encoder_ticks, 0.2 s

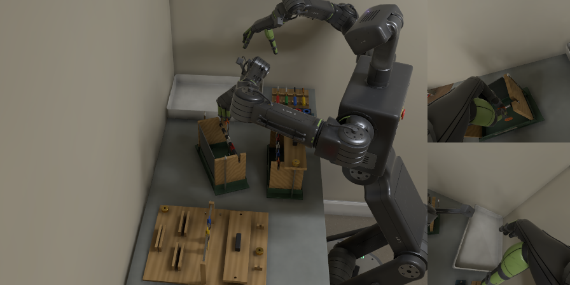R joints 88 58 -58 117 -109 96 -129, 470 -248 330, 0 0 -100, 100 1 0, 96, tips 15 -12 123, 21 106 124, 4 106 125, -13 107 122, -28 104 102. L joints 96 -2 -103 81 68 -103 130, 508 -17 162, 4 3 -100, -66 -75 -5, 0, tips 16 -39 125, 17 -52 126, 7 -44 69, -10 -41 61, -22 -40 55. Torso joints 448. Base. Camera -61 1376 1390, 30 -68 -67, -92 -40 -1
3045,2711,1387,3377,812,3140,585,96,15,-12,123,21,106,124,4,106,125,-13,107,122,-28,104,102,3139,2029,870,2972,2817,874,3527,0,16,-39,125,17,-52,126,7,-44,69,-10,-41,61,-22,-40,55,448,0,0,2048

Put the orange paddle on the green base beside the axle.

3046,2710,1387,3376,812,3140,585,96,15,-12,123,21,106,124,4,106,125,-13,107,122,-28,104,102,3126,2025,894,2979,2802,848,3531,0,17,-45,123,18,-47,125,7,-44,69,-10,-41,61,-21,-40,55,447,0,0,2048
